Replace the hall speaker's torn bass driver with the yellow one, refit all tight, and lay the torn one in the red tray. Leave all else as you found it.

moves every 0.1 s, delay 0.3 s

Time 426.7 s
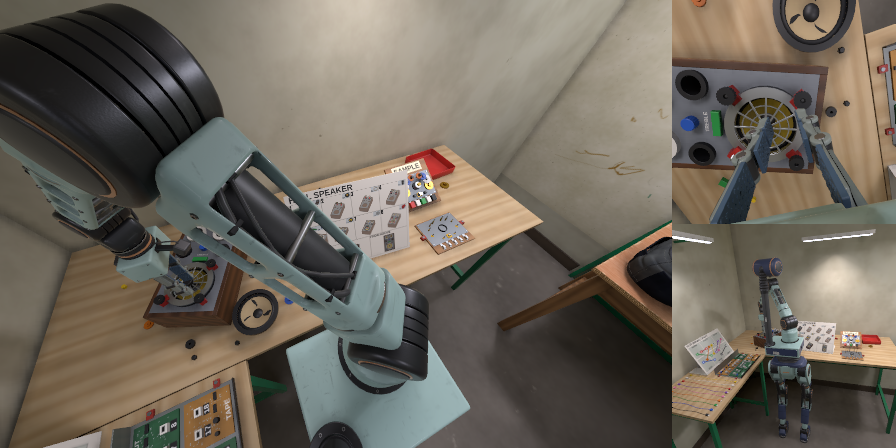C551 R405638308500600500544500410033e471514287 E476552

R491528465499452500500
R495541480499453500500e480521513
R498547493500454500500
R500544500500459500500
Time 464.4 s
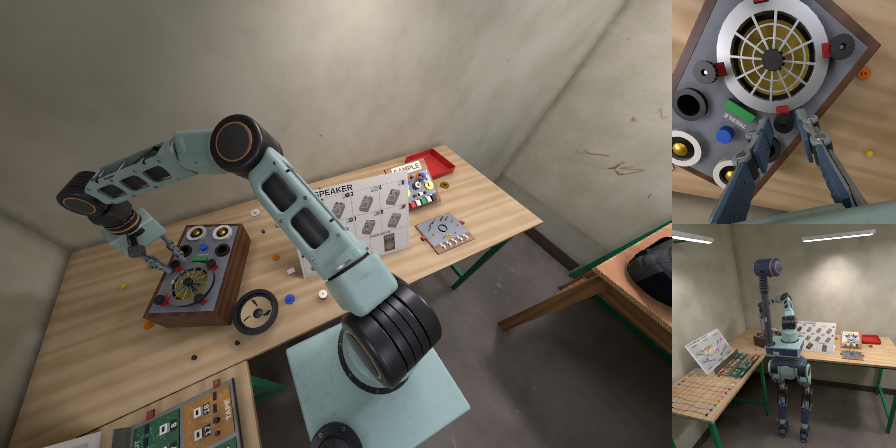C551 R383645330500600500440500420033e468553335 E476552

hold
R500500500500500500480
hold
hold
hold
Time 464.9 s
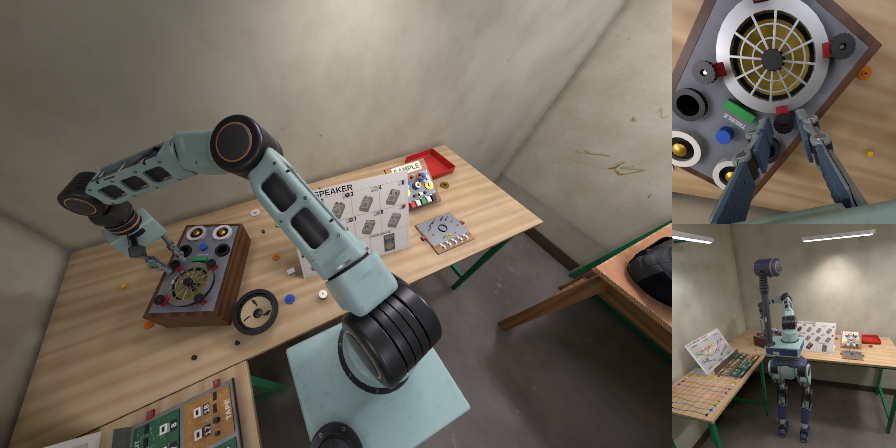C551 R383645330500600500440500420033e468553335 E476552

hold
hold
R500500500500512500500
R500500500500533500500e499497498
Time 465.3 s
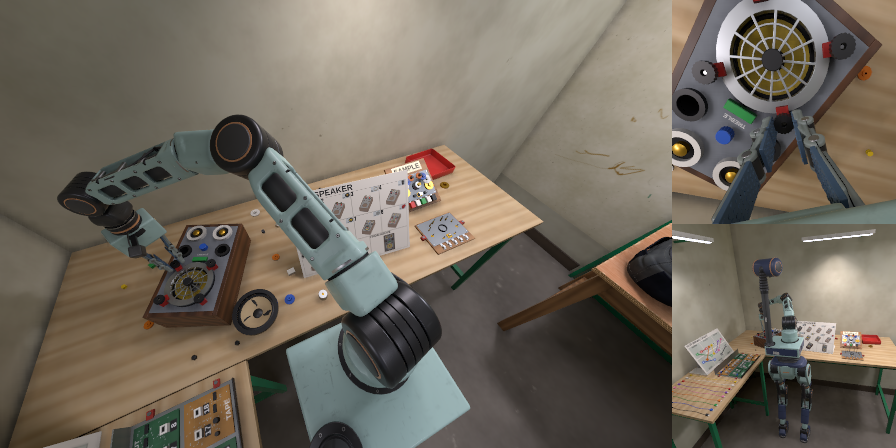C551 R383645330500600500440500420023e468553335 E476552

R500500500500548500500
R500500500500552500500
R500500500500552500500
R500500500500553501500
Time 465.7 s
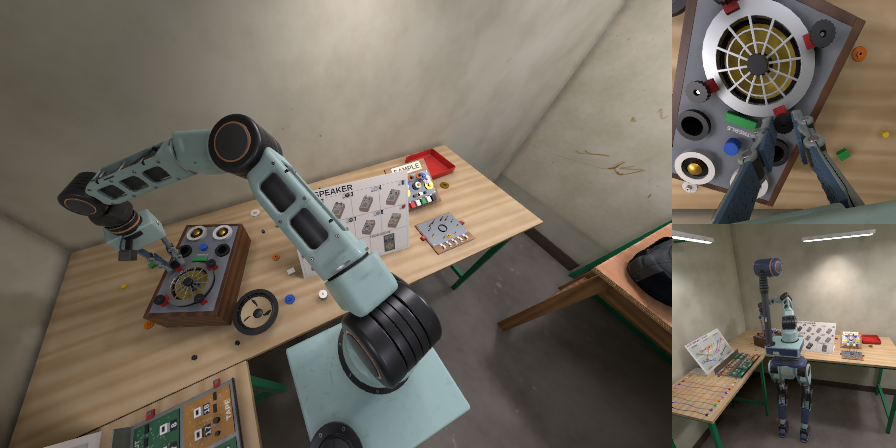C551 R383646330500600500417500444023e468553334 E476552

R500500500500553501500e499492494
R500500500500553500500
R500499500500553500500
R500499500500553500500
